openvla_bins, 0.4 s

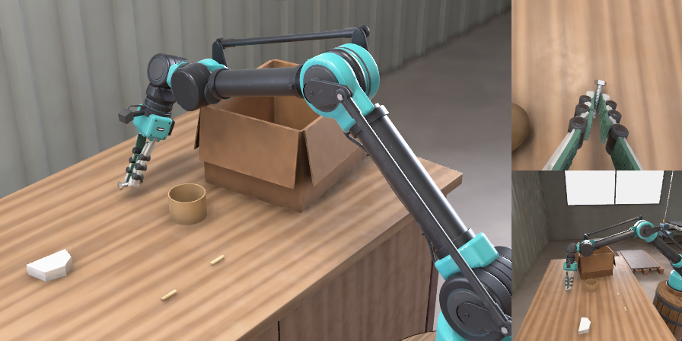R -275 15 1915, -35 90 27, -50 -42 76, 8. Camera 1830, -2 -87 -49

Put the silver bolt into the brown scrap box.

139 85 107 128 128 128 0
